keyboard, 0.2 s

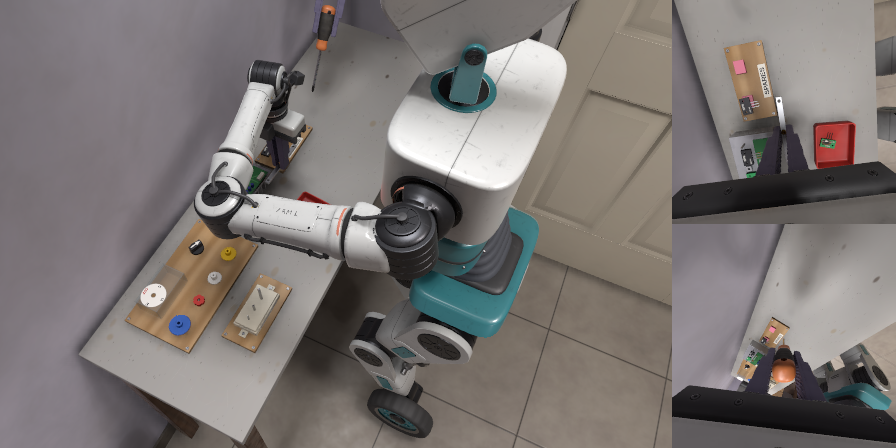R -32 878 1090, -22 84 -50, 98 19 -10, 33. L -136 1028 815, 1 100 0, 88 -1 -48, 10. Base. Camera 1887, -1 85 53, 100 1 0

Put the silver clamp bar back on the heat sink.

R> x32 L> a43 s11 x10
